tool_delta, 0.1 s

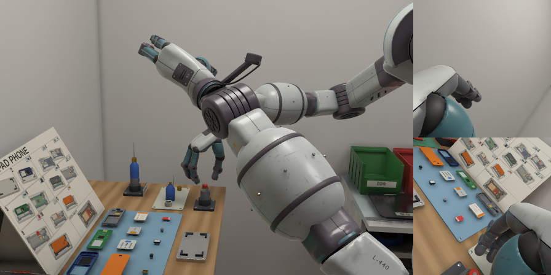R 4 526 1452, 0 100 0, -93 0 -36, 44, tips 22 26 153, 34 90 155, 9 91 154. L -51 114 1068, -1 0 100, 90 43 1, 119, tips 21 14 152, 30 -130 154, 6 -130 154. Base. Camera 630, 0 27 96, 100 -2 0

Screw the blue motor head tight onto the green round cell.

R478527486500500497499t500500500i500499499m500501500 L499500500500500500500 B500500500
